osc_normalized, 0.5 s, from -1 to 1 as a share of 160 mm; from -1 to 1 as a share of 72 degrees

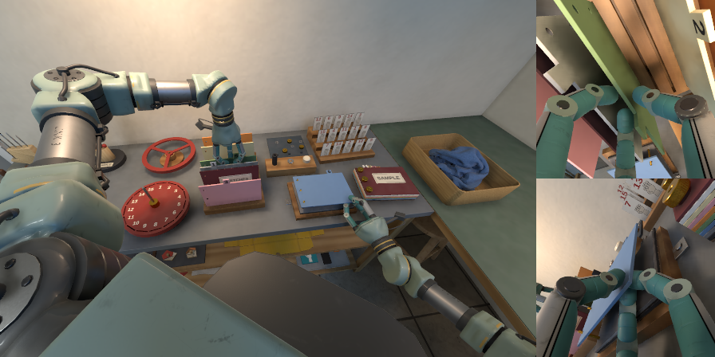R 584 -22 51, 68 73 3, -2 6 -100, 0, tips 0 -8 146, 5 5 145, -5 6 146. L 490 388 141, 0 0 -100, 80 60 0, 18, tips 0 17 147, 15 -9 147, -14 -8 146. Base. Head 28 48. Camera 95 38 623, 59 31 -75, 46 -89 0

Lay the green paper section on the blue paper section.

[0.010, 0.007, 0.002, 0.000, 0.000, 0.000, 0.49, 0.000, 0.000, 0.000, 0.000, 0.000, 0.000, 0.000, 0.000, 0.000, 0.000, 0.000, 0.000, 0.000, 0.000, 0.000, 0.98, 0.000, -0.038, 0.001, -0.050, 0.026, -0.003, 0.037, 0.022, -0.003, 0.000, 0.000, 0.000, 0.000, 0.000]
